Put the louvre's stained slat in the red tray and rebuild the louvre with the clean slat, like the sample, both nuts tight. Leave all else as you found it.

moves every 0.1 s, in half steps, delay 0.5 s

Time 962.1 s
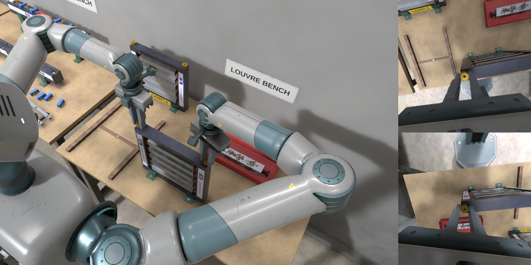C552 R513713388500600501439499579025e567633323 L450713427500600500576500435024e374644464

hold
R497498497500506500500
hold
hold
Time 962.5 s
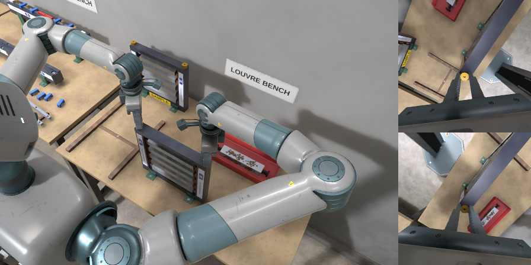C552 R513713388500600500515500599025e567631324 L450713427500600500505500400024e374646464

hold
R497498497500456500510e499500501 L499498499500456500510e501494501
R497498497500414500500 L499498499500412500500
R499498499500378500500 L499498499500378500500
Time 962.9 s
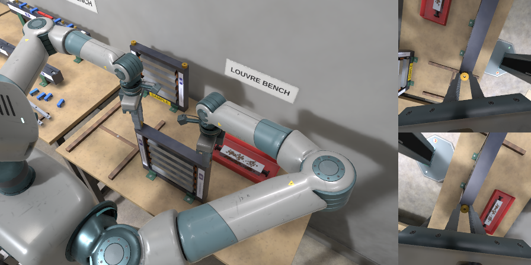C552 R513713388500600500530500595025e567631324 L450713427500600500490500401024e374646464

R499498499500364500500e503512503 L499498499500364500500e500492497
R500498500500358500500 L499500499500358500500
R499498499500354500500 L499500499500354500500
R499498499500354500500e502512504 L497500497500354500500e500490497
R499500499500354500500 L499498499500354500500
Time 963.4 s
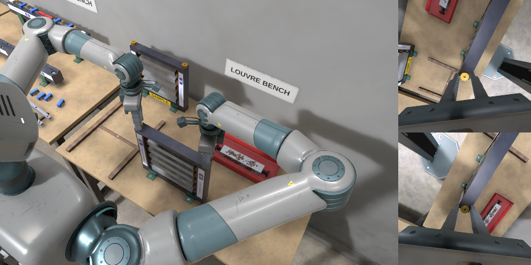C552 R513713387500600500503500600035e567631324 L450713427500600500518500402034e374645464

R499498499500354500500 L499498499500354500500
R499498499500354500500e501510501 L499498499500354500500
R499498499500354500500 L497498497501354499500e499488499
R497498497500354500500 L497498497501356499500
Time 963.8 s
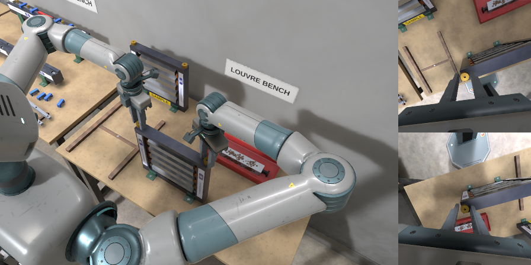C552 R513713388500600500437500578035e567633324 L450713427500600500578500437034e374644464

R497498497500356500500 L497498497501356499500
R497498497500356500500 L499498499499354499500e499490499
R499498499500354500500 L499498499499354499500
R499498499500354500500e501508501 L499498499500354500500
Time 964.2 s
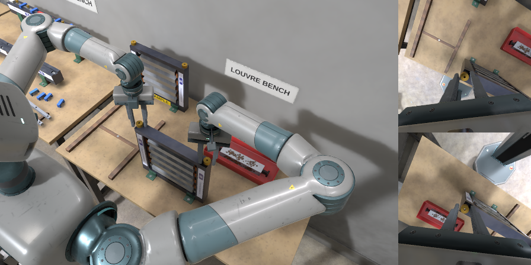C552 R513713388500600500400500505035e567635324 L450713427499600500599501516034e374642464

R499498499500354500500 L499498499500354500500
R499498499500354500500 L499498499500354500500e503486497
R499498499500354500500 L499498499500354500500
R499498499500354500500e500510503 L497498500500356500500
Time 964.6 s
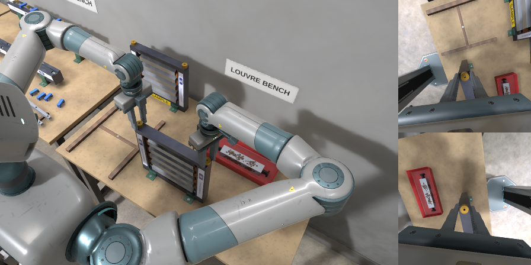C552 R513713387500600500437500423035e568637323 L450713427500600500546500589034e373640463

R497498500500356500500 L499498499500356500500
R497498500500356500500 L499498499500354500500
R497498500500354500500e500508506 L497498497500354500500e503484497
R499500499501354499500 L497498497500354500500
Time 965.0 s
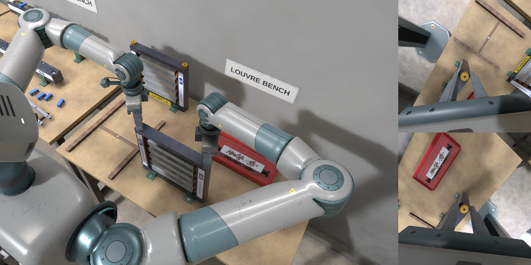C552 R513713387500600500505500400035e568638323 L450713427500600500475500597034e374638463

R499498499501354499500 L497498497500354500500
R497498497501362499500e499508504 L499500499500362500500
R497498497499400499500 L499498499500402500500
L497498500500446500500
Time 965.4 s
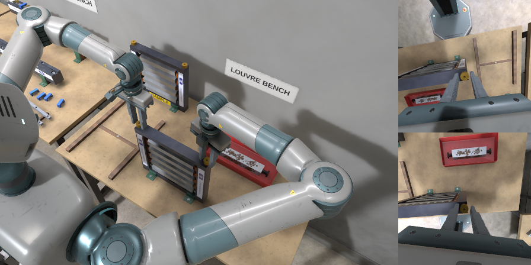C552 R513713388499600500577500436035e568640323 L450713427500600500412500547034e373636463

hold
hold
R499498499
hold
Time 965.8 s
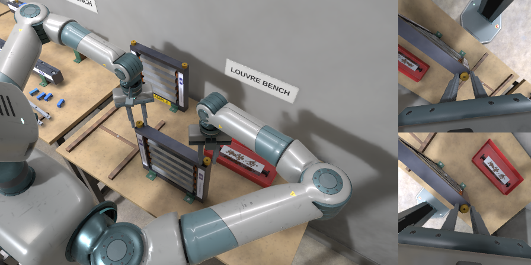C552 R513713388500600501598500522035e568641324 L450713427500600500409500459034e374633462

R499498499500522500465 L499498499500522500466
R499498499500564500500 L499500499500564500500e506504500
R499498499500604500500 L499500499500604500500
R499498499501630499500 L499500499500630500500
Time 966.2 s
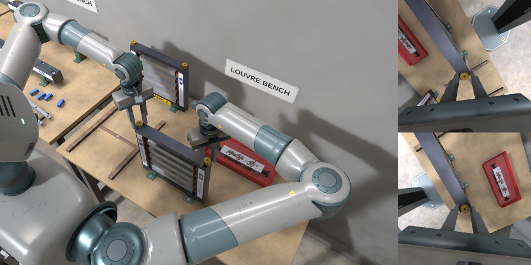C552 R513713387500600500593500537035e568641324 L450713427500600500416500445034e373633462

R499498499501640499500e499492501 L499500499500640500500
R499498499501644499500 L497500497500644500500
R499498499501646499500 L497500497501646499500e500516503
R499498499501646499500 L497500497500646500500
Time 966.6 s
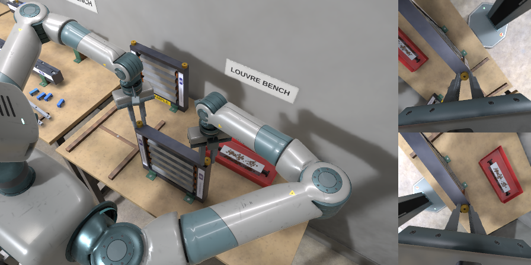C552 R513713387500600500598500518024e568641324 L450713427500600500407500463024e373633462

R500498497501646499500e497492503 L497500497500646500500
R500498497501644499500 L497500497500646500500
R500498497501644499500e497488500 L497500497500646500500e500514503
R500498497501646499500 L496500499500646500500
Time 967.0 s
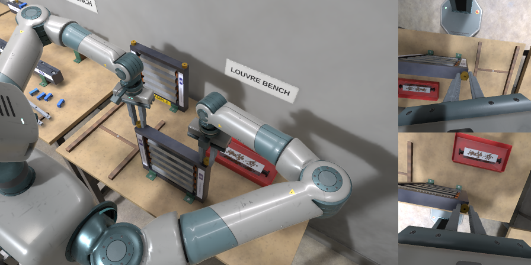C552 R512713387500600500582500442024e568640324 L450713427500600500408500540024e374635463

R500498497501646499500 L496500499500644500500
R500498497500646497500e499486501 L496500499500644500500
R500498497500646497500 L496500499500646500500
R500498497500646497500 L497500500500646500500e497514503
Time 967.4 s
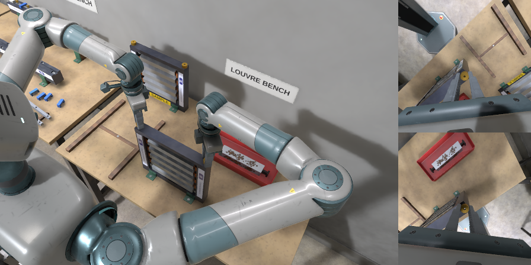C552 R512713388499600500512500401024e568639324 L450713427500600500468500595024e374638463

R501498496499646499500 L497500500500646500500
R500498494499646499500e497488503 L497500500500646500500
R500498494499646499500 L497500500500646500500
R498498496499646499500 L497500500500646500500e499512501
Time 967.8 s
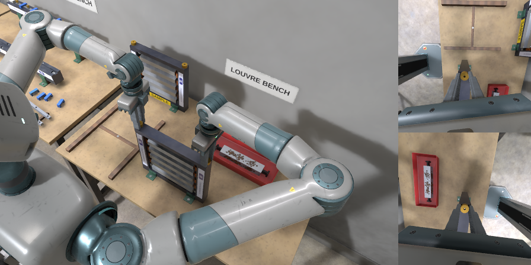C552 R512713388499600500427500432024e568637324 L450713427500600500557500582024e374640463

R498498496499644499500 L497500500500644500500
R498498496499644499500e496486504 L497500500500644500500
R498498496500646500500 L497500500500646500500
R498498496500646500500 L497500500500646500500e503512500
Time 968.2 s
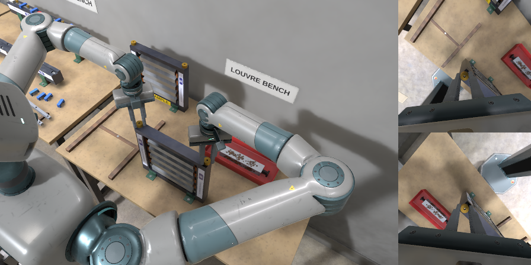C552 R513713388500600501400500498024e568635324 L450713427500600500597500522024e374642464

R498498496500646500500 L499500499500646500500
R498498496500646500500e495488506 L499500499500646500500
R497498497500620500500 L499500499500620500500
R497498497500576500500 L499500499500576500500
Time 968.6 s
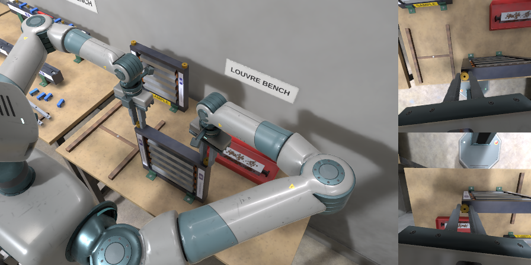C552 R513713388500600501431499572024e567634324 L450713427500600500582500443024e374644464

hold
R497498497500512500500
hold
hold
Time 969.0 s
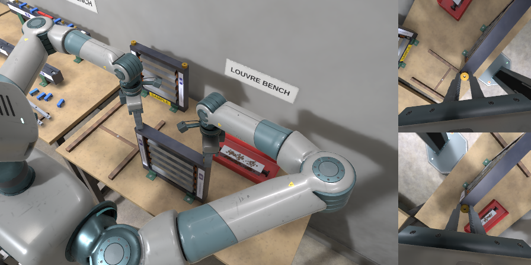C552 R513713388500600500507500600024e567631324 L450713427500600500514500401024e373646464

R497498497500458500510 L499500499500458500510
R497498497500414500500e500506503 L499500499500414500500e501492499
R499498499500378500500 L499498499500378500500
R499498499500362500500 L499496499500362500500
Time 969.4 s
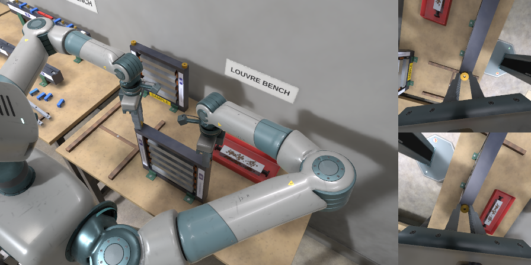C552 R513713388500600500530500595024e566631324 L450713427500600500490500400024e373646464

R499498499500356500500e502514504 L499498499500358500500e501490499
R499498499500354500500 L499498499500356500500
R499500499500354500500 L499498499500354500500
R499500499500356500500e502512504 L499498499500354500500e500490497
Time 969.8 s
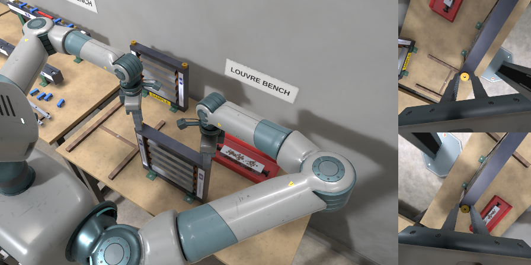C552 R513714387500600500503500600034e567631324 L450714427500600500518500402034e373646464

R499498499500356500500 L499498499500354500500
R499498499500354500500 L499498499500354500500
R497498497500354500500e502512504 L497498497499354499500e498490496
R497498497500354500500 L497498497499354499500
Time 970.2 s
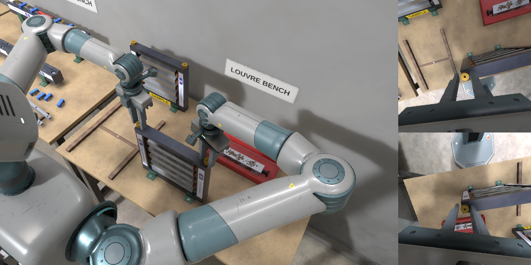C552 R513713387500600500429500570034e567633324 L450713427500600500584500445034e374644464

R497498500500354500500 L497498497500356500500
R497498500500354500500e500512506 L499500499500356500500
R499498499500354500500 L499498499500354500500
R499498499500356500500 L499498499500354500500e503486497
